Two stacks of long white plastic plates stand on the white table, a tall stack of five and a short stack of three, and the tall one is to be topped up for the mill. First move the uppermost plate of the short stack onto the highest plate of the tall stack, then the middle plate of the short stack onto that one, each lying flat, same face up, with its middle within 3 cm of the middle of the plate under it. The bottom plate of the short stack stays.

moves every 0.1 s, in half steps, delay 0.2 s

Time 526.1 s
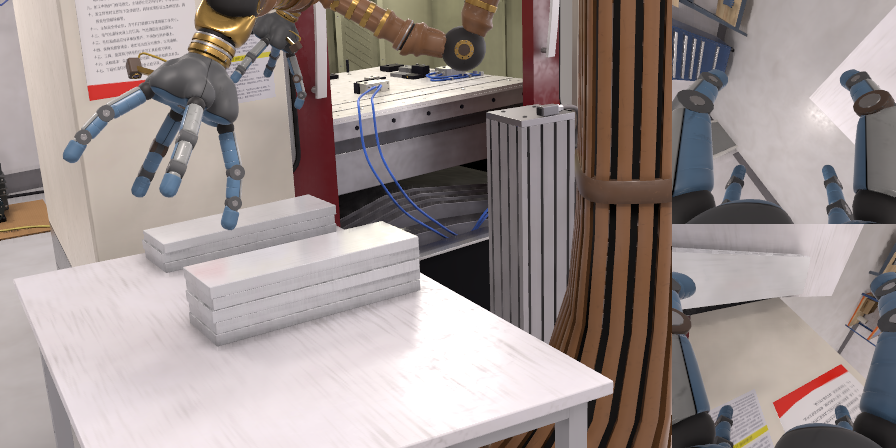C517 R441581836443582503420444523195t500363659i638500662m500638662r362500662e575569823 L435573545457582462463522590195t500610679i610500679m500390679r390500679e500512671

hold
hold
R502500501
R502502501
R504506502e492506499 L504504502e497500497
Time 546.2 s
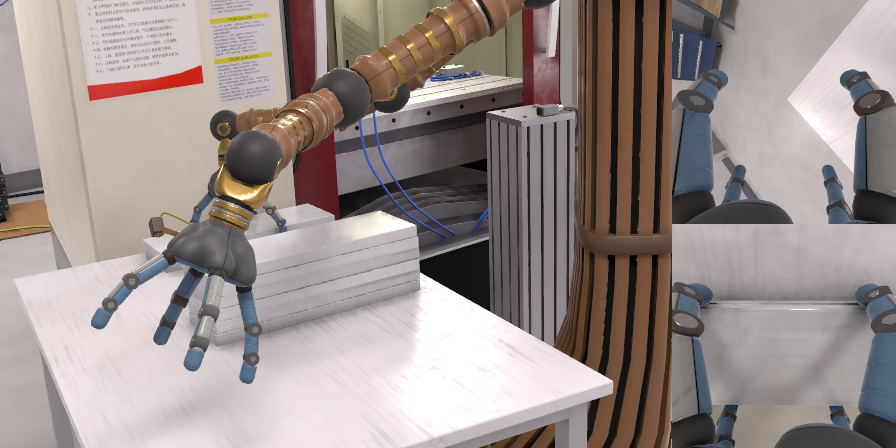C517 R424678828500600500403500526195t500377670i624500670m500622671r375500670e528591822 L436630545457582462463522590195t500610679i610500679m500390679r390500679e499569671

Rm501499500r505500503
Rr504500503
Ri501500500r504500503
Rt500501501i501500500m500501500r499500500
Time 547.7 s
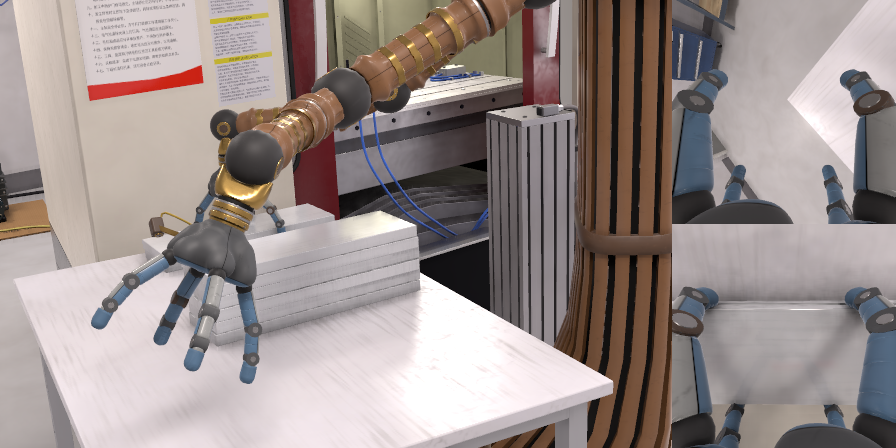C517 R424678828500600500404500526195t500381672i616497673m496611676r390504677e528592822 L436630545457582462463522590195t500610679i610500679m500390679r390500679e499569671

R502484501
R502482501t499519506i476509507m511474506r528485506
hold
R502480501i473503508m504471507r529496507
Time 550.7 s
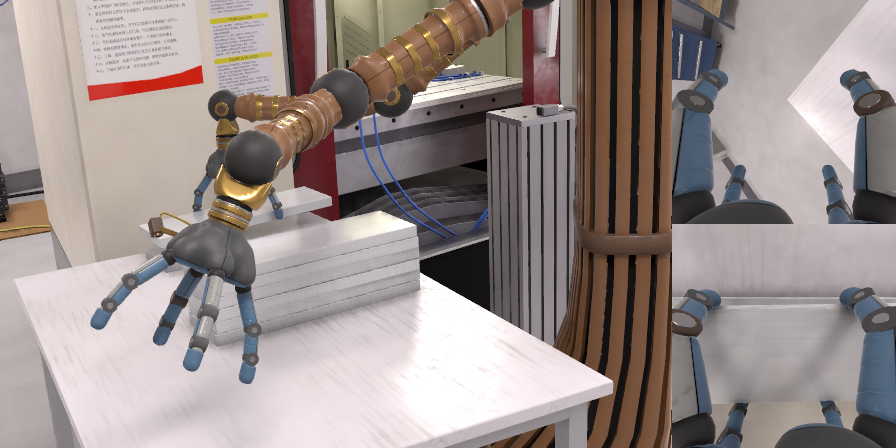C517 R424666828500600500403500526195t500384673i612493675m493608677r392509677e530594821 L435630546457582462463522590195t500610679i610500679m500390679r390500679e499569671

hold
hold
R508466492
R512450481
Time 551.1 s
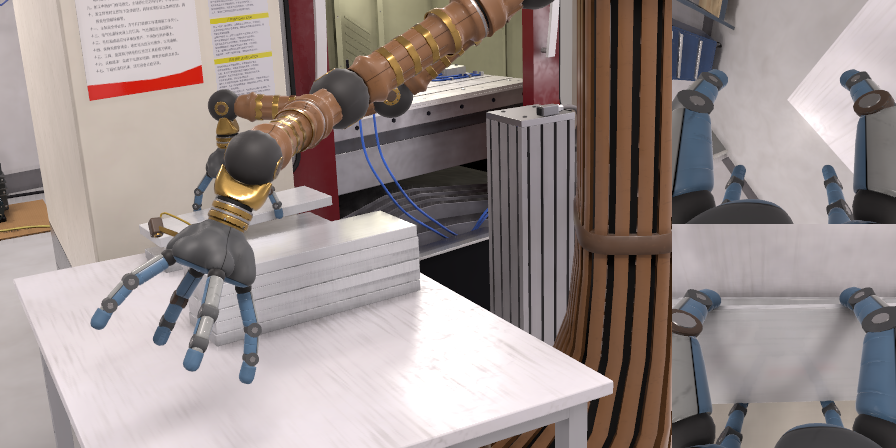C517 R424666828500600500403500526195t500384673i612493675m493608677r392509677e530594821 L435630546457582462463522590195t500610679i610500679m500390679r390500679e499569671

R519432462500502500500
R528426447
R532422431
R535426419
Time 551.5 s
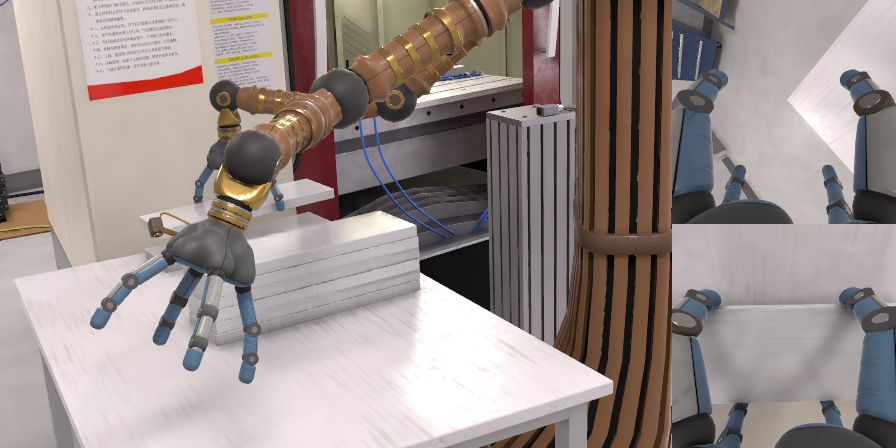C517 R428654818499600500404499527195t500384673i612493675m493607677r392509677e533597817 L435630545457582462463522590195t500610679i610500679m500390679r390500679e499569671

R538434414
R540440413500502496500
R541446411
R542454409
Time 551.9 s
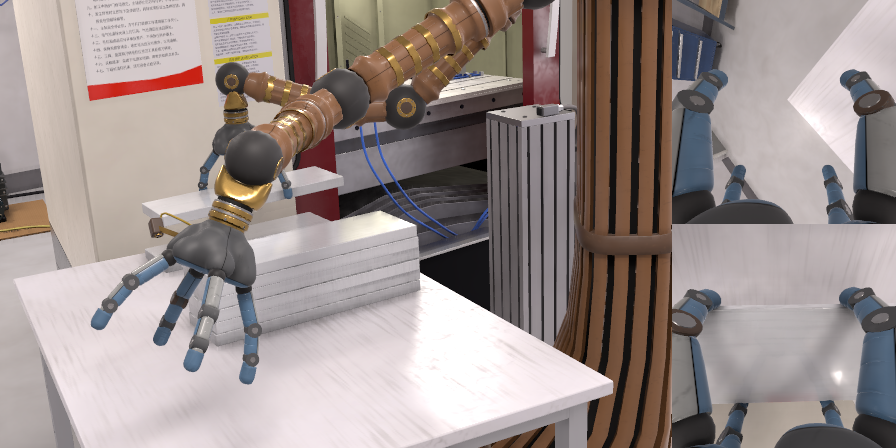C517 R435644802499600500404499528195t500384673i612492675m493607677r393509677e537600808 L435631545457582462463522590195t500610679i610500679m500390679r390500679e499569671

R543458407
R543460407
R538464414500500500500e514492454
R536468422e512488447
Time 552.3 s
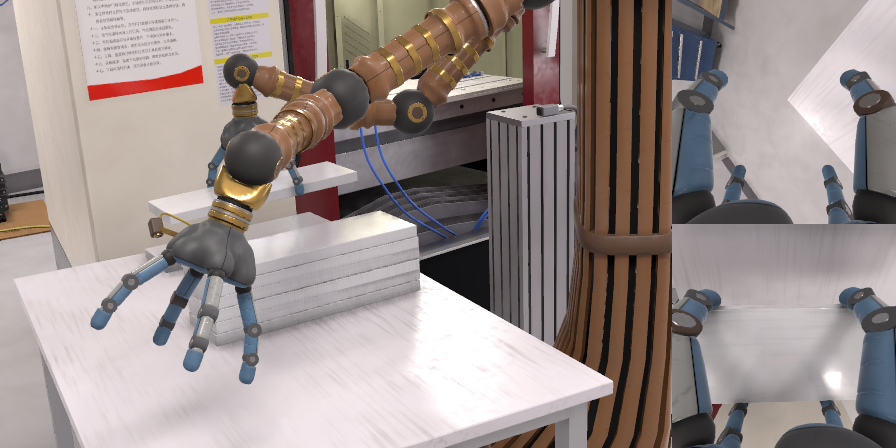C517 R443638781500600500404500528195t500384673i612492675m493607677r393509677e542602799 L435631545457582462463522590195t500610679i610500679m500390679r390500679e499569671

R536470422e518482429
R538470412e522478420
R542472403e524476421
R542474403501500498500e523476433
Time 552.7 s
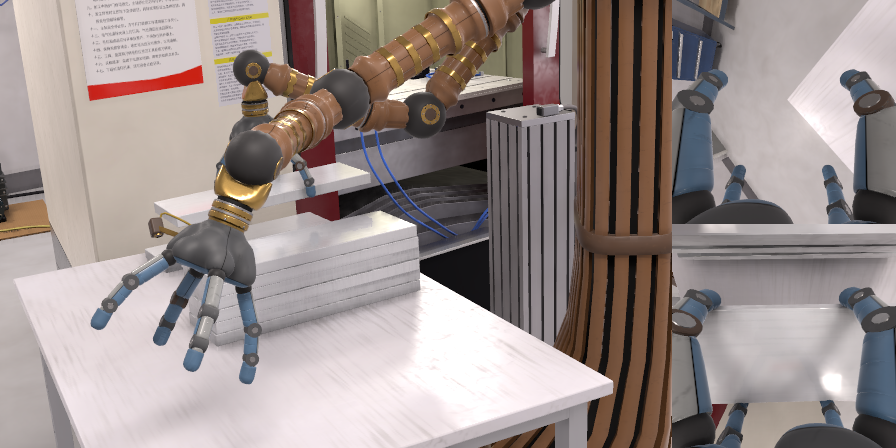C517 R451636763500600500404500529195t500384673i612492675m493607677r393509677e548601785 L435631546457582462463522590195t500610679i610500679m500390679r390500679e499569672

R544476404e518478449
R543478406e512478457
R543480407e514478458
R541486407e514476458
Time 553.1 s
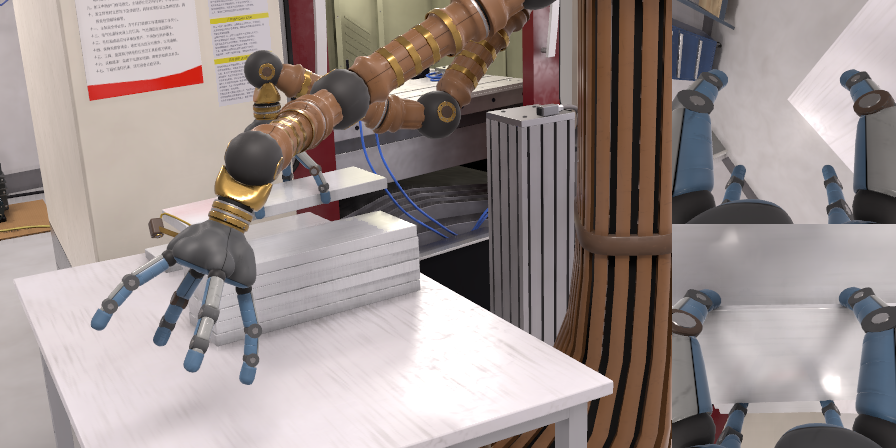C517 R461634738500600500404500529195t500384673i612492675m493607678r393509677e554599773 L436631545457582462463522590195t500610679i610500679m500390679r390500679e499569672

R540494408e513476460
R540502413
R534510432
R523518458
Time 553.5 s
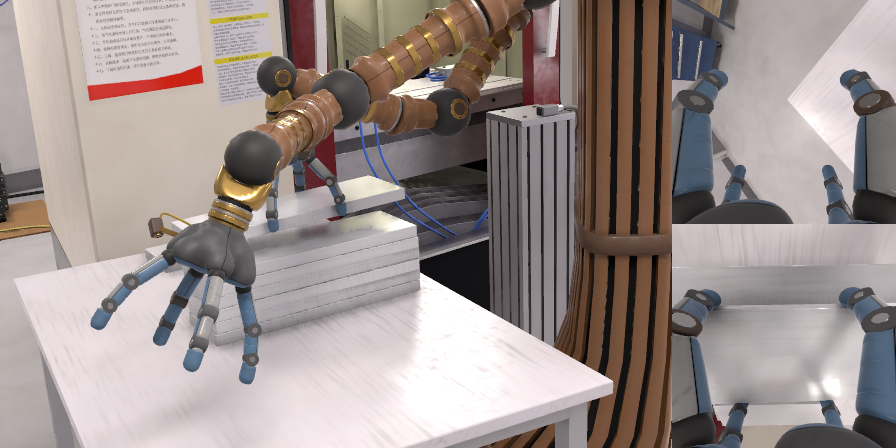C517 R469638718500600501404500529195t500384673i612492675m493607678r393509678e558596765 L436631545457582462463522590195t500610679i610500679m500390679r390500679e499569672

R512518483
R505510498
R503504503
R503502503
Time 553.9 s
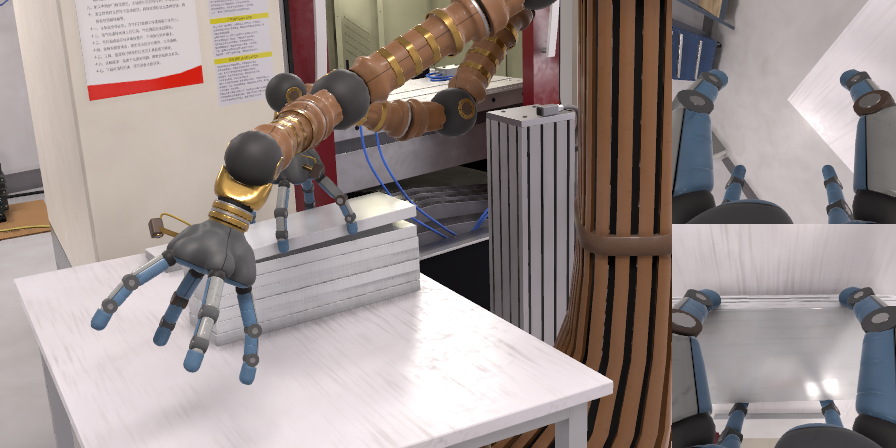C517 R471644713500600501404500529195t500384673i612492675m493607678r393510678e560597763 L435631545457582462463522590195t500610679i610500679m500390679r390500679e499569672

R504500502
hold
hold
hold
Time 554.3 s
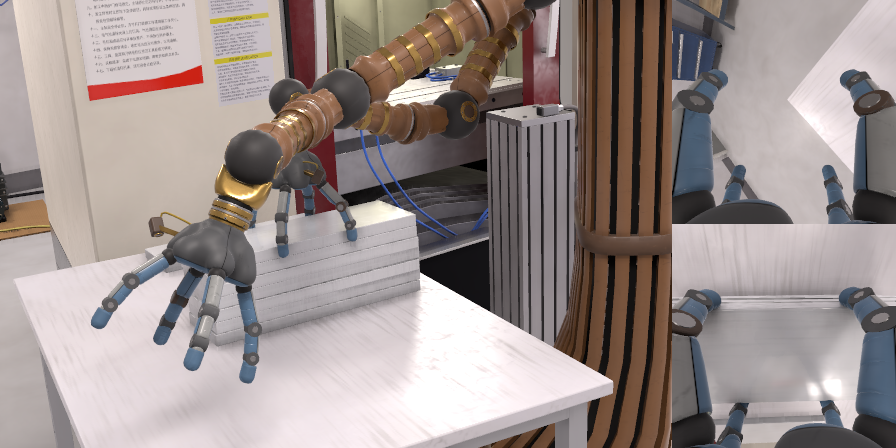C517 R470646713498600499404499529195t500384673i612492675m493607678r393510678e561598764 L436630546457582462463522590195t500610679i610500679m500390679r390500679e499569672

hold
R505504504t500508503i488504504m503488504r513496504
R503502503t500501500i500500501m500500501r500500501
R504500502t500499500i501500500m500501500r499500500
R503498503502500496500t500498500i501500500m501501500r499499500
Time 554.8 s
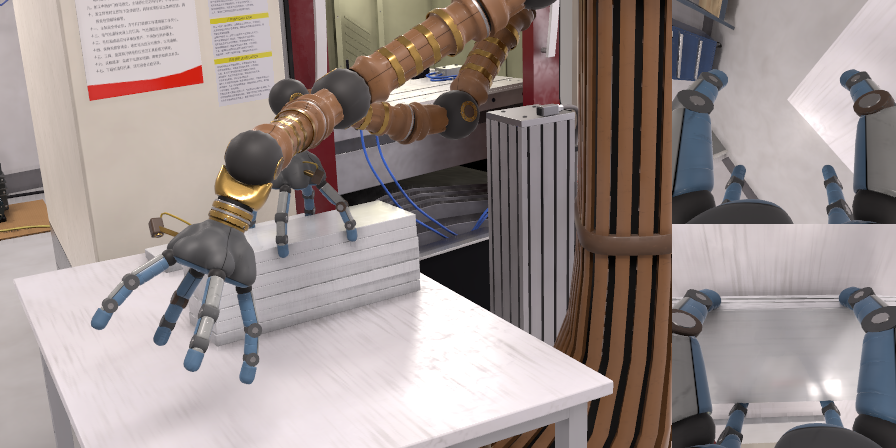C517 R470646713498600499404499529195t500383673i612492675m493608677r392510677e561598764 L436630545457582462463522590195t500610679i610500679m500390679r390500679e499569672

R503494503t500498500i501501500m501501500r500499500
R505490504t500498500i502501501m501502501r499499501
R505478502t500496498i507504498m504508498r493495498
R504462502t500493495i510505495m506512494r487494493
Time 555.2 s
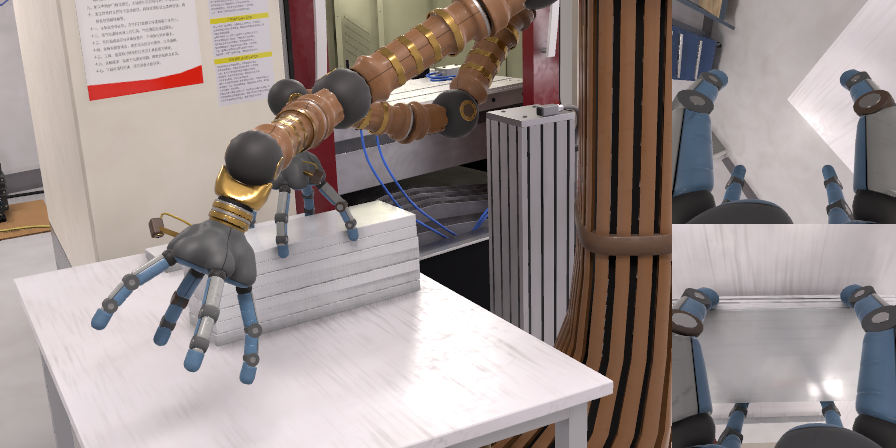C517 R470645713499600500404499529195t500381673i615491674m492610677r390511677e560597764 L436631545457582462463522590195t500610679i610500679m500390679r390500679e499569672

R505442504t500491493i512507492m505514490r485492490
R509428508499500502500t500488491i514505491m504516489r483494489
R515428511496500505500t500489490i515503491m502518489r483496490
R517432512495500507500e519492476
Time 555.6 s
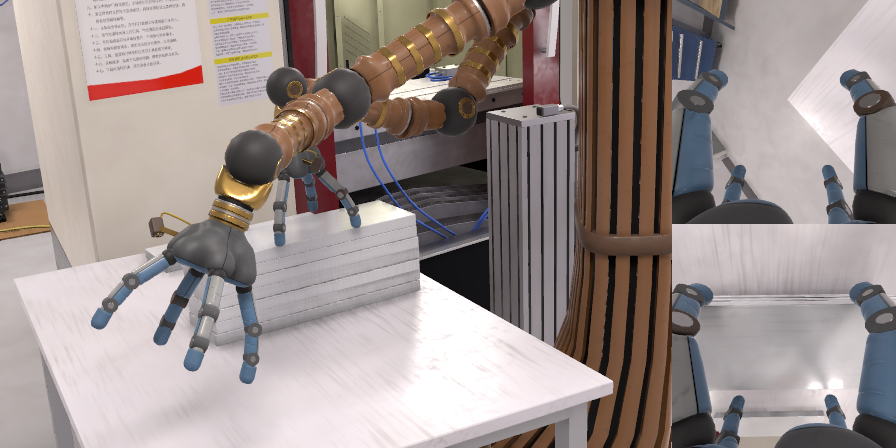C517 R471634714499600499404499529195t500370666i628499668m499625669r374502669e560596763 L436630545457582462463522590195t500610679i610500679m500390679r390500679e499569672

R520436515494500508500r493499496e543486451
R530432517489500515500t500499499e561496450
R539432526485500520500e567514471
R542438534483500523500e561530494
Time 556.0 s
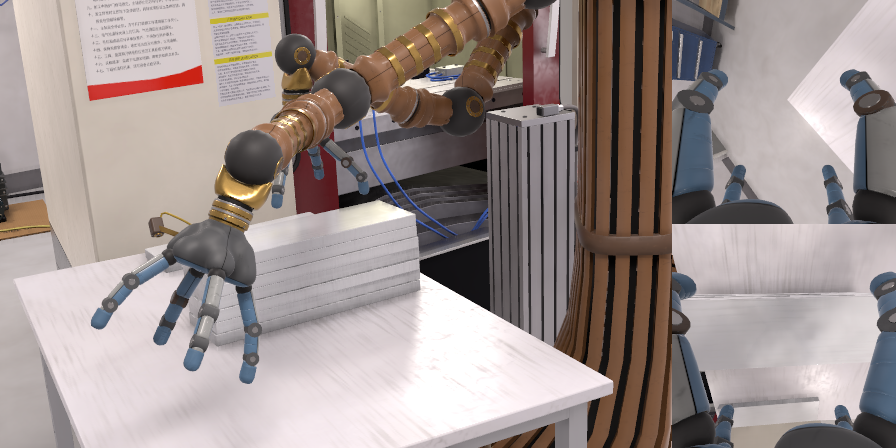C517 R475619717491599492405493529195t500363658i638499662m500638662r362501662e569596756 L436631545457582462463522590195t500610679i610500679m500390679r390500679e499569672

R543450536484502526500i500501500
R543462536482502525500
R542468534482500525500
R537476529483500523500
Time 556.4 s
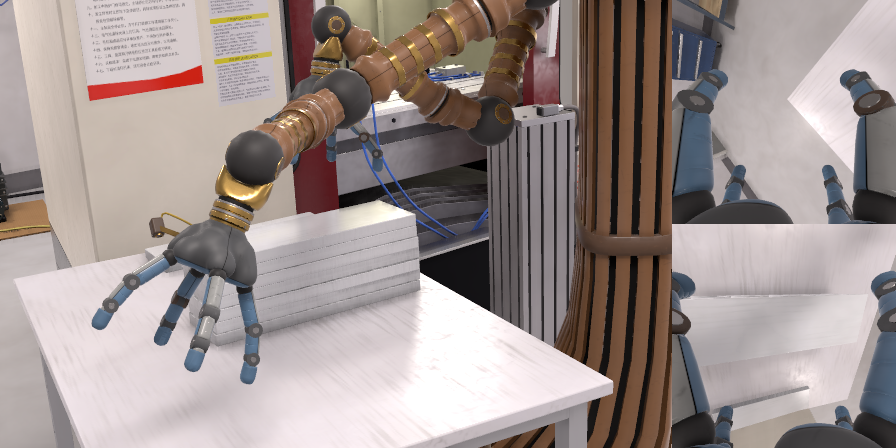C517 R482608722474595480407481531195t500363658i638500662m500638662r362500662e583606758 L436630545457582462463522590195t500610679i610500679m500390679r390500679e499569672

R532482523485500520500
R525488518490500513500
R516494514494500508500
R508496508
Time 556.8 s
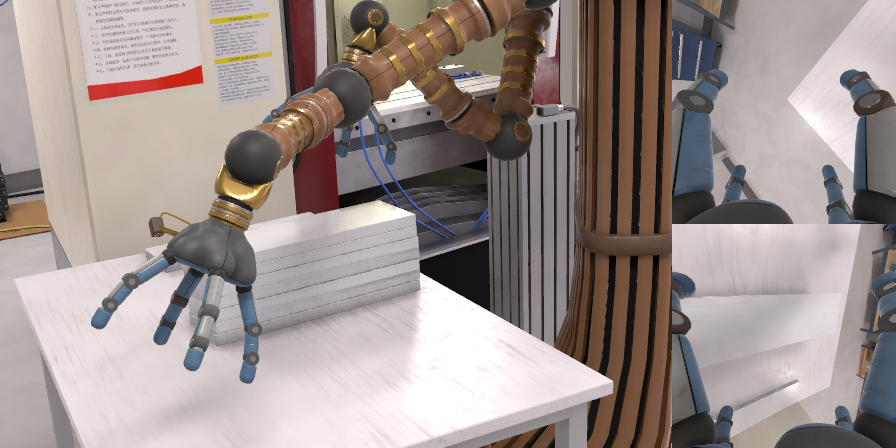C517 R489603727459586469411470534195t500363658i638500662m500638662r362500662e592615767 L436630546457582462463522590195t500610679i610500679m500390679r390500679e499569671

hold
hold
hold
hold
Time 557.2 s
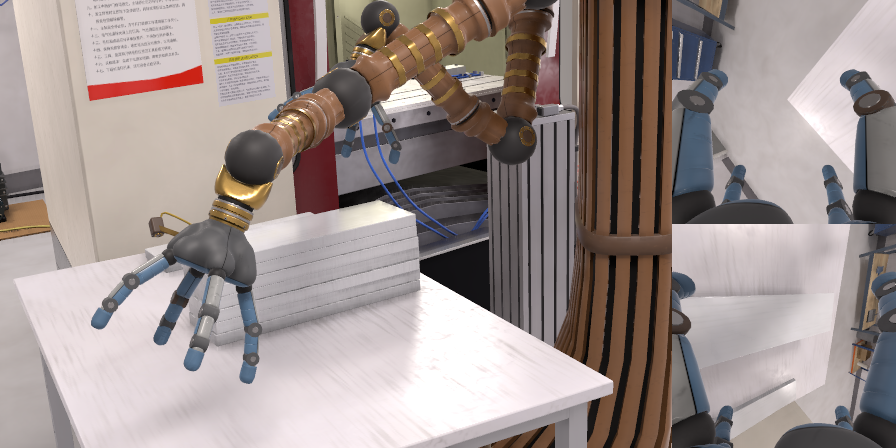C517 R490602728457584468412468535195t500363658i638500662m500638662r362500662e593616768 L436630545457582462463522590195t500610679i610500679m500390679r390500679e499569671

hold
R503500503
hold
hold
hold
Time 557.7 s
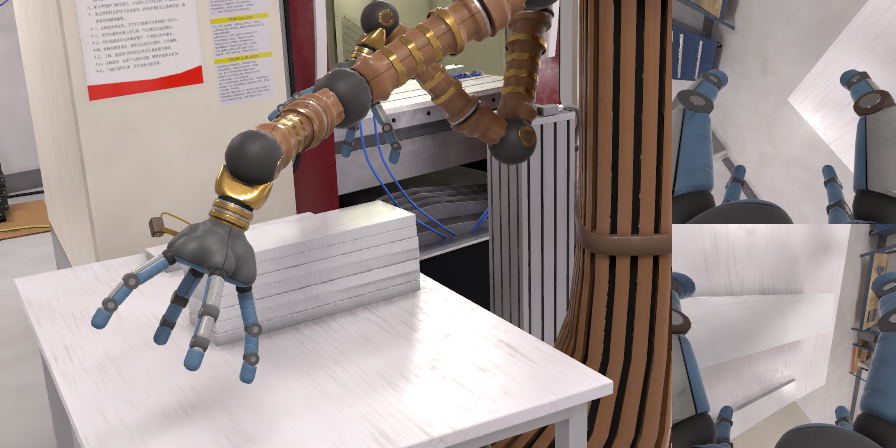C517 R490603729457584468412468535195t500363658i638500662m500638662r362500662e593616768 L436630545457582462463522590195t500610679i610500679m500390679r390500679e499569672

hold
hold
hold
hold
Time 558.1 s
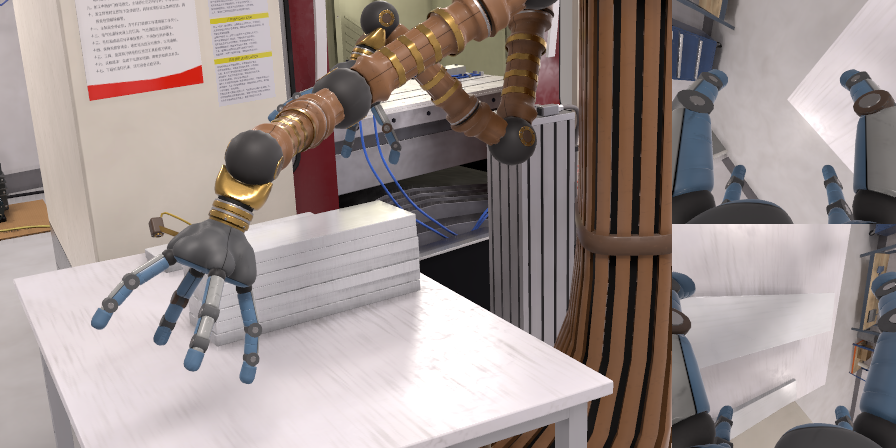C517 R490603729457584468412468535195t500363658i638500662m500638662r362500662e593616768 L436630545457582462463522590195t500610679i610500679m500390679r390500679e499569672

hold
hold
hold
hold
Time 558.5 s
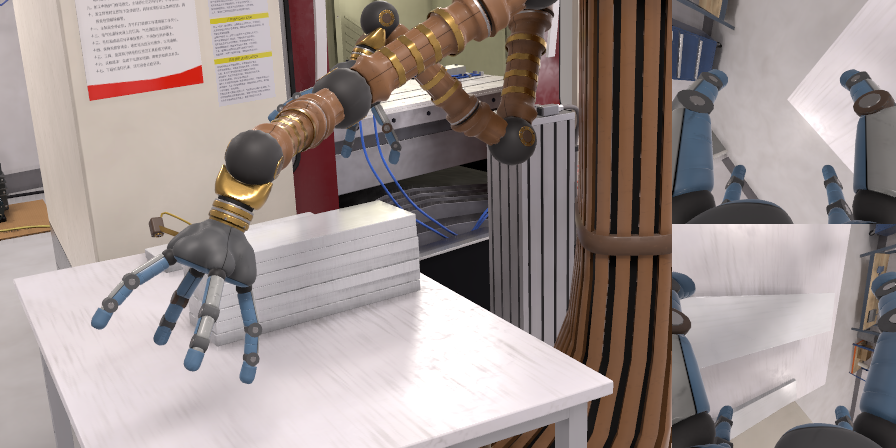C517 R490603729457584468412468535195t500363658i638500662m500638662r362500662e593616768 L436630545457582462463522590195t500610679i610500679m500390679r390500679e499569672

done
